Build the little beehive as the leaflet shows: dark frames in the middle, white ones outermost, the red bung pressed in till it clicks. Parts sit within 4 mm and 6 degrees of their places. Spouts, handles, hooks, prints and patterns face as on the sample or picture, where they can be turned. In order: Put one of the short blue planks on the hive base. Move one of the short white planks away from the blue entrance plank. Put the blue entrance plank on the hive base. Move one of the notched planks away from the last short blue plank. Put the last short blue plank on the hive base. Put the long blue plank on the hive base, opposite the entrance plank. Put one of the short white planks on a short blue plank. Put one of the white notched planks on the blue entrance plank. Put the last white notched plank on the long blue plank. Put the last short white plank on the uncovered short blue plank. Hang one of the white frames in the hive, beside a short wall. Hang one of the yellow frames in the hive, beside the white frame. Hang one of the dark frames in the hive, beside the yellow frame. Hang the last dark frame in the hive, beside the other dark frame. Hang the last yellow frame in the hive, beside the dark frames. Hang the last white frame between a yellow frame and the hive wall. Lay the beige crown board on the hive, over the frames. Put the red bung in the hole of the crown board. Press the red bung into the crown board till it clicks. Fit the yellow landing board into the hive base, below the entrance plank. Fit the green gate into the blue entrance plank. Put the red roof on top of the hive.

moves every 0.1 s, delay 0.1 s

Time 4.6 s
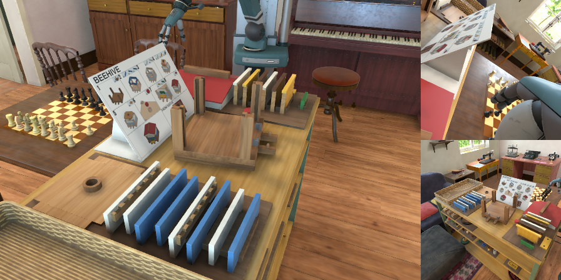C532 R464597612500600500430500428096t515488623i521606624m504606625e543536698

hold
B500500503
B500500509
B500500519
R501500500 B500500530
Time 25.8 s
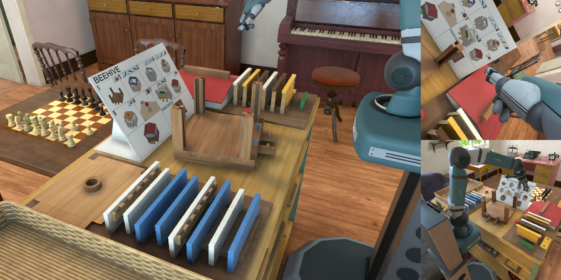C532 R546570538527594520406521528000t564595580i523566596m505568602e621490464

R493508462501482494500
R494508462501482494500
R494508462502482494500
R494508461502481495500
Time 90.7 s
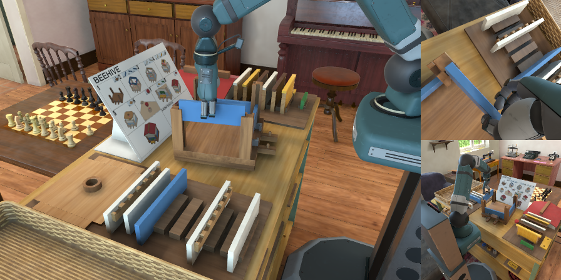C532 R505602463509580559484560422002t522557617i523573595m505575600e581506454

R500505499
R500503499
hold
hold
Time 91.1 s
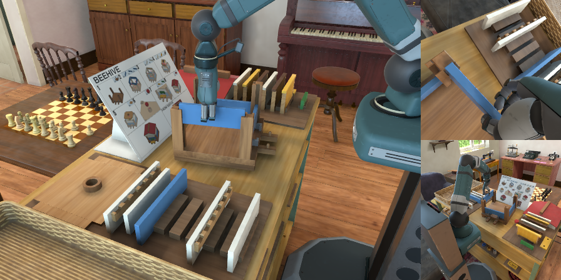C532 R505604463510580559484560422002t522557617i523573595m505575600e581507454

R501508500
R501517500
R500524500
R500526500
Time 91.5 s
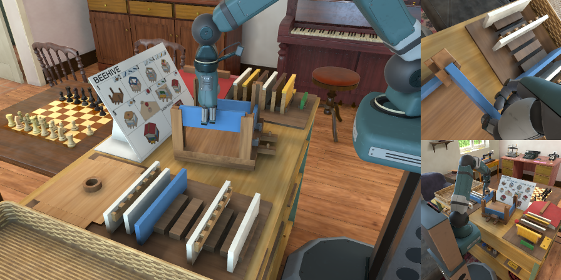C532 R505609463510580559484560422002t522557617i523573595m505575600e579509454

R501528500
R501528500
R500527500
R500525500
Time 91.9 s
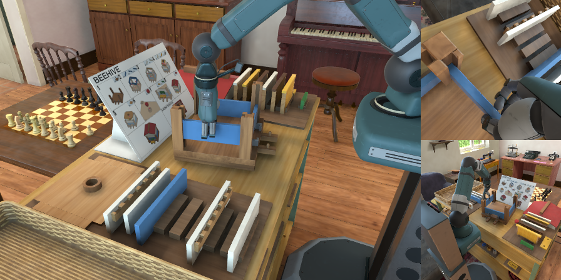C532 R505621463510580559484560422002t522557617i523573595m505575600e574513454

R500518500
R500511500
R500505500
hold
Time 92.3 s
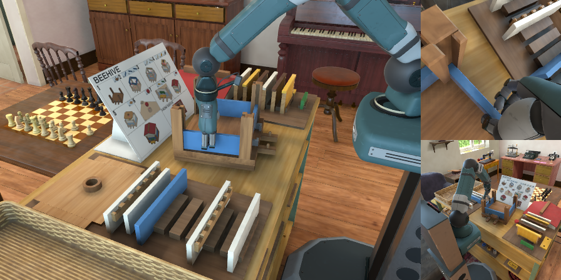C532 R505627464510580559484560422002t522557617i523573595m505575600e572515454

hold
Rt496491505i500499500
Rt494487506
Rt494487505
Rt498495502i500501500m500501500
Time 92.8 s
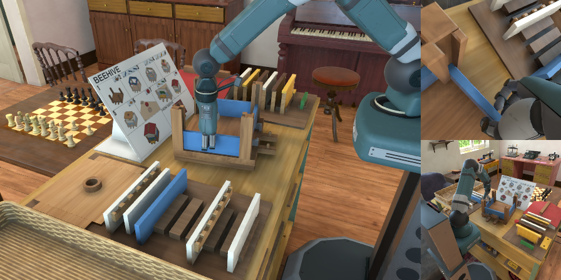C532 R505628463509580559484560422010t518548622i523572595m505574600e572515454

Rt502502499
Rt503505498
Rt501504498
Rt500502499
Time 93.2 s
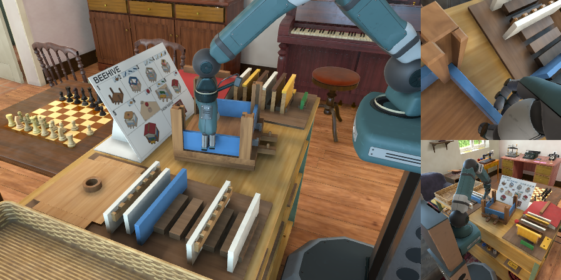C532 R505628464509580559484560422011t519548621i523573595m505575600e572515454

hold
hold
R500488499
R500475498
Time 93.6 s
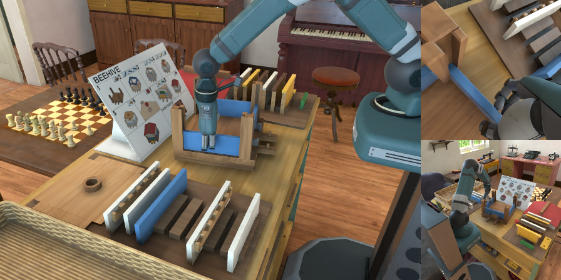C532 R505626463510580559484560422010t518549621i523573595m505575600e572515454

R499463496500498500500t499500500
R496459493500495500500
R491471485500490499500
R486488477500485499500
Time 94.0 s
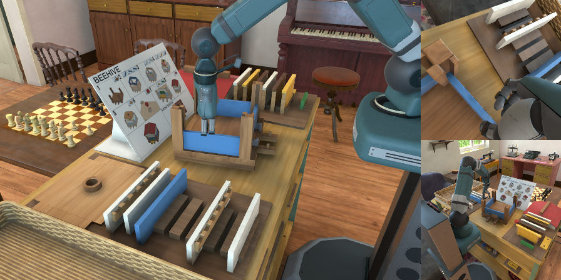C532 R503611460505580560490560421010t518549621i523573595m505575600e577510452

R484501472500482499500
R483506472500481500500
R484509472500481500500
R484509472500481500500
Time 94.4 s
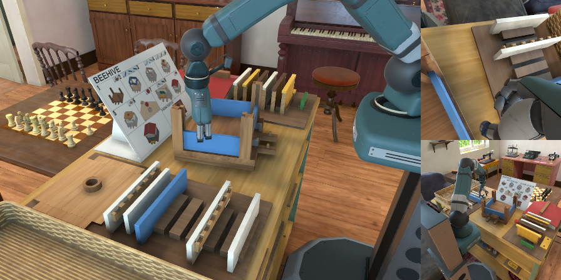C532 R495613448489580559513560421010t518549621i523573595m505575600e573515446

R484509471500481500500
R484509471500481500500
R484509472500481500500
R484508472500481500500
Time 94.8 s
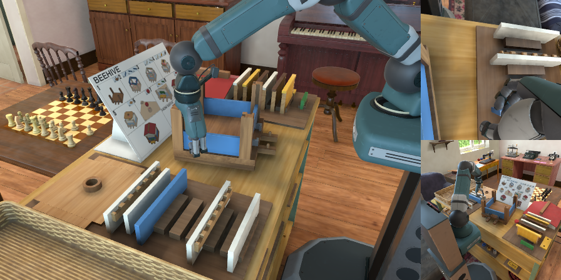C532 R487617436473580554535560428010t518549621i523573595m505575600e568521440

R484508471500481500500
R484508471500481500500
R484509471500481500500
R484509471500481500500
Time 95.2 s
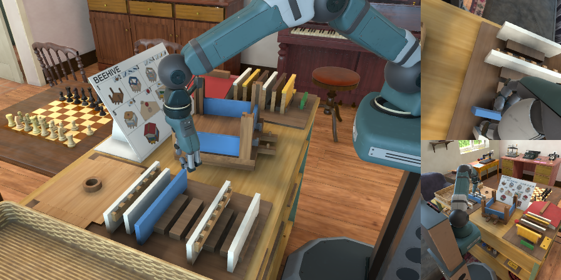C532 R480620423460580545554560441010t518549621i523573595m505575600e563530434

R485508471500481500500
R485508471500481501500
R485508472500481501500
R486508474500483500500
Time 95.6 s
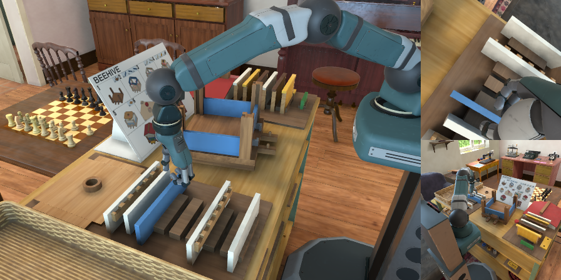C532 R473624410449580532568560458010t518549621i523573595m505575600e559540428

R489506480500487500500
R493504487500491500500
R497501494
R499500498
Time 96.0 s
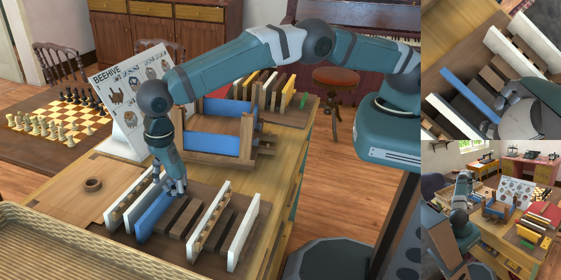C532 R469626404445580524574560468010t518549621i523573595m505575600e557547426

hold
hold
R500500500t524509496i500506508m500507509
Rt541521485
Rt542533471
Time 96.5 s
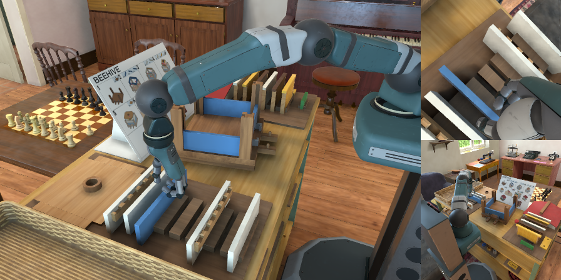C532 R469626403445580524573560468007t541557617i523578602m505581608e557548425

Rt524538463i500503503m500504503
Rt509528471
R500500500500499500500t499514486
Rt497505496m500500501
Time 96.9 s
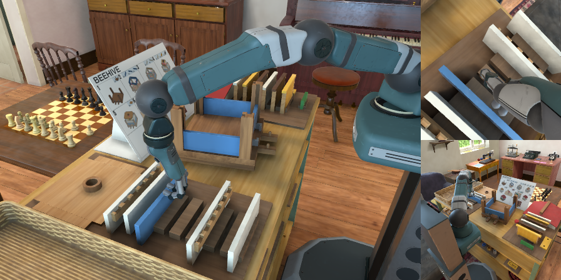C532 R469626403445580524574560468000t567594580i523581605m505584611e557548425

Rt497501501
Rt499501500
Ri499487493m500486492
hold
Ri500496497m500495497
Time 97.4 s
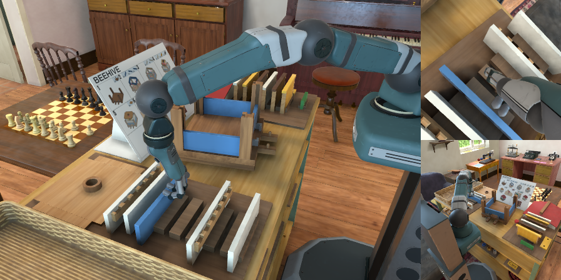C532 R469626403445580524574560469000t565596580i523573601m505576607e557548425

Rt499500500i500497498m500496498
Rt498501500i500496497m500496497
Rt497501499m500495497
Rt501500500i500498499m500498499
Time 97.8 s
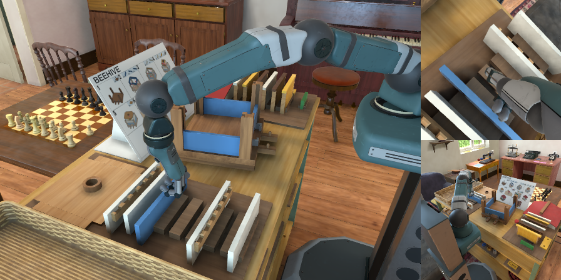C532 R469626403445580524574560469000t563596580i523567597m505569602e557548425

hold
hold
Rt504489506
Rt501491505
Rt511484507
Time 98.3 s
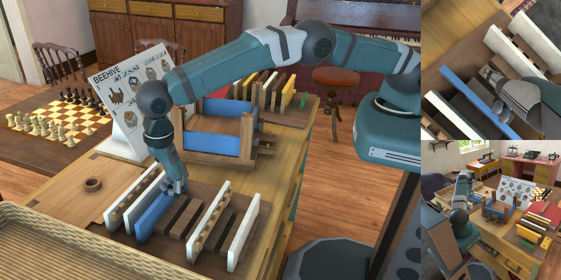C532 R469626403445580524574560469000t566589584i523566596m505568602e557548425

Rt527464508
Rt527462507
Rt517462506
Rt504465508
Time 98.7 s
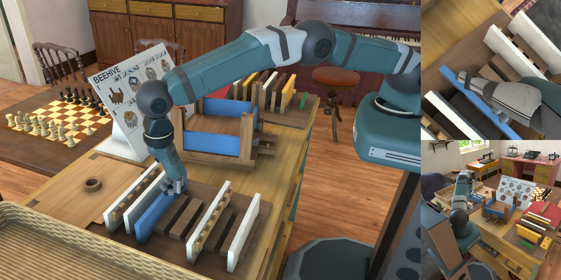C532 R469626403445580524574560469002t593550593i523566596m505568602e557548425

Rt500466507
Rt497466504
Rt492468505
Rt489472504
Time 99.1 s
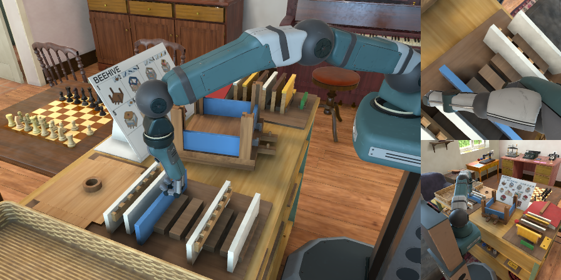C532 R469626403445580524574560469039t592513600i523566596m505568602e557548425

Rt488481505
Rt499485495
Rt487494506
Rt482497510
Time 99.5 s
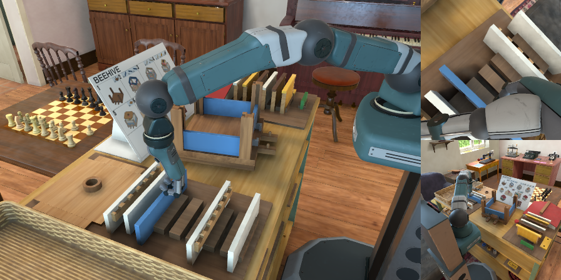C532 R469626403445580524574560469064t582488603i523566596m505568602e557548425

Rt481500511
Rt479499509
Rt478499507
Rt477499506
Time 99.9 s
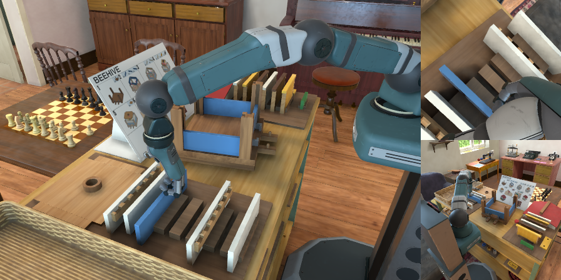C532 R469626403445580524574560469066t551486618i523566596m505568602e557548425

Rt476500505
Rt475501503
Rt479502502
hold
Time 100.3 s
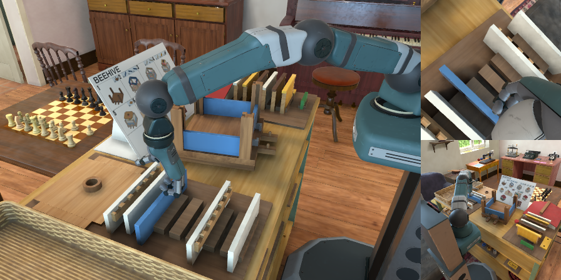C532 R469626403445580524574560469066t524486623i523566596m505568602e557548425

hold
Rt498514501
Rt498523502
Rt499538502
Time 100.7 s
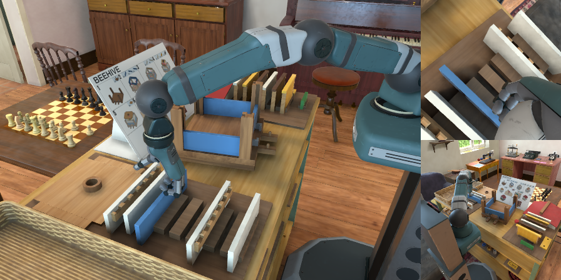C532 R469626403445580524574560469052t515500625i523566596m505568602e557548425

Rt499533501
Rt501528499
hold
hold
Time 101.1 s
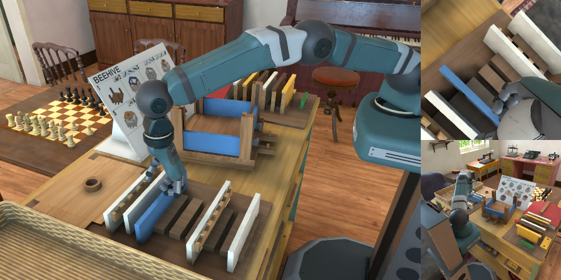C532 R469626403445580524574560469016t515536625i523566596m505568602e557548425

hold
hold
R504507499
R507514497
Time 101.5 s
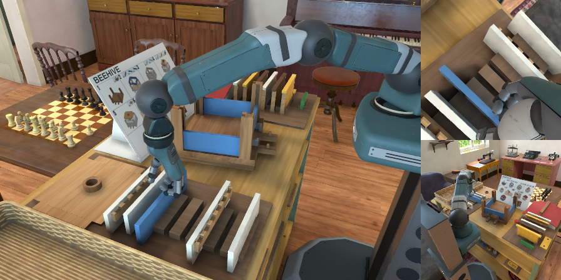C532 R469627403445580524574560469013t515539625i523566596m505568602e557547425

R505520497
R502522499
R499519501
R498512501
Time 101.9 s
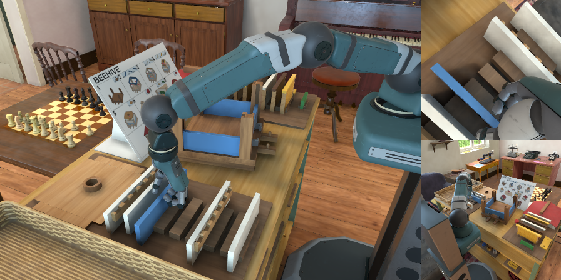C532 R471635402445580524574560469013t515539625i523566596m505568602e557550424

R499506501
R500502500
hold
hold
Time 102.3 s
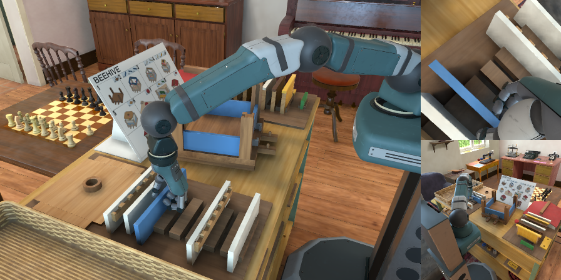C532 R470637403445580524574560469013t515539625i523566596m505568602e556551424

hold
Rt502511496
Rt502514495
Rt502514495
Rt503513494
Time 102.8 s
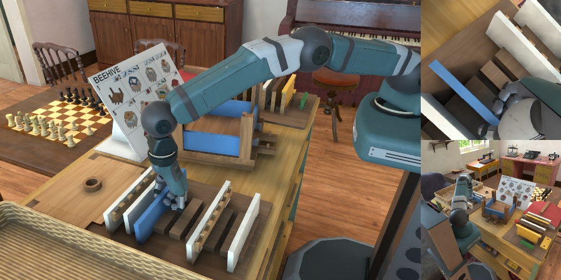C532 R470637403445580524574560469004t517549621i523566596m505568602e556551424

Rt503513493
hold
hold
hold
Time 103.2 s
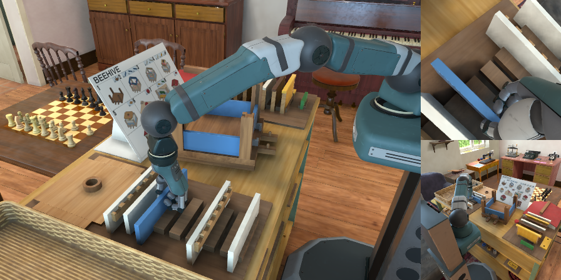C532 R470637403445580524574560469002t518551620i523567596m505570602e556551424

hold
R500488500
R500475500
R500461500
R500453501500501500500
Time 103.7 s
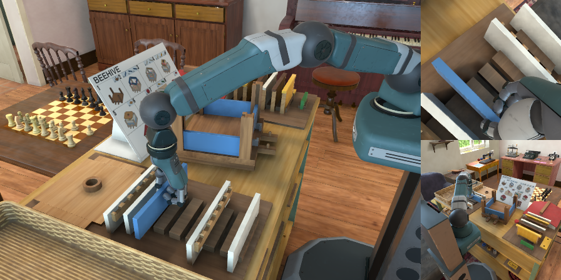C532 R470628403445580524574560469002t518552620i523567596m505570602e558547425

R500451504500504500500
R501454509500508500500
R502465515500512500500
R503477519500516500500
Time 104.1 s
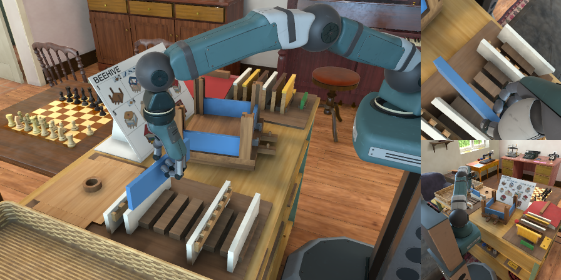C532 R471609406448580529570560461002t518552620i523567596m505570602e560539427

R503486522500519500500
R503489523500520500500
R503490522500519500500
R503490522500519500500
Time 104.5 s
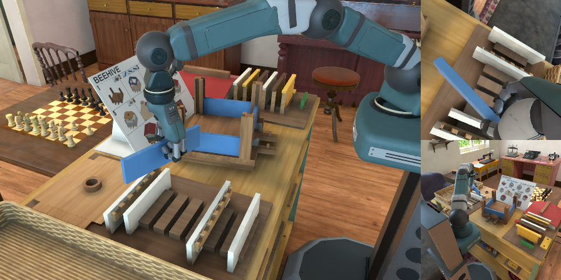C532 R472604415456580541558560445002t518552620i523567596m505570602e561535431

R503490522500519500500
R503490522500519500500
R504490522500519500500
R504490522500519500500
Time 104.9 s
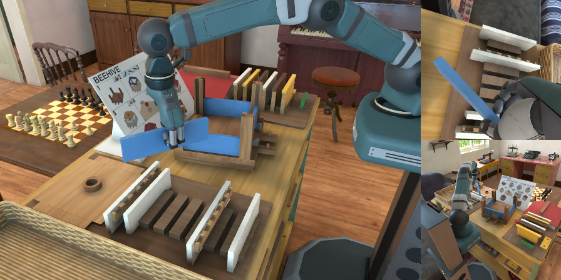C532 R474600425469580552540560431002t518552620i523567596m505570602e562531435

R503490521500519501500
R503490521500519500500
R503490522500519500500
R504490522500519500500
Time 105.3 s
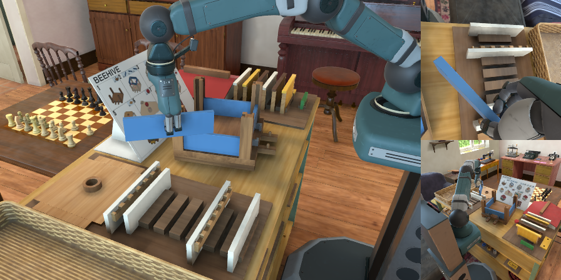C532 R477595435487580559516560422002t518552620i523567596m505570602e563528441

R504490522500519500500
R503489521500519500500
R503490521500519501500
R503490521500519501500
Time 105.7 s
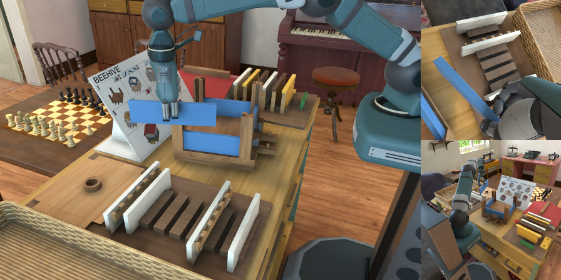C532 R479591445503580560493560420002t518552620i523567596m505570602e564525445

R504490521500519500500
R504490521500519500500
R503491521500519500500
R503492521500519500500
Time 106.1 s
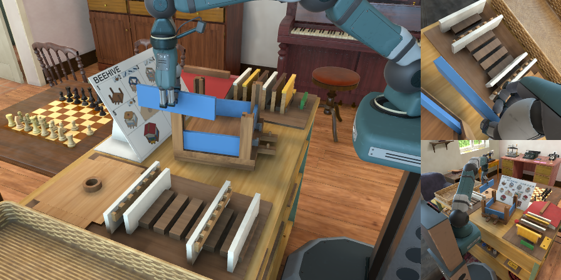C532 R481587453520580556471560425002t518552620i523567596m505570602e565524450

R503495521500519500500
R503498521500519501500
R504499521500519501500
R504499521500518500500
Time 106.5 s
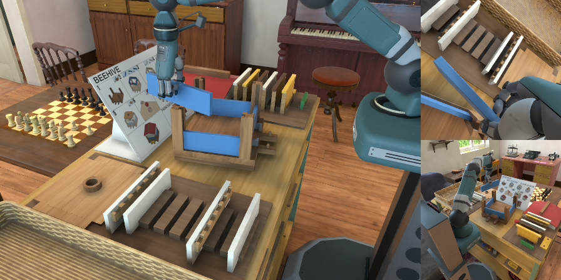C532 R483586462534581548450559436002t518552620i523567596m505570602e566523455

R503499521500518500500
R503500521500519500500
R503500521500519501500
R503499521500519501500
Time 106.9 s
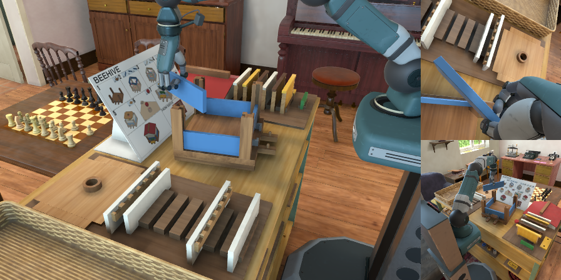C532 R485586471546581536435559452002t518552620i523567596m505570602e566522459

R503499520500519500500
R503499520500519500500
R503500520500519500500
R503499521500519501500
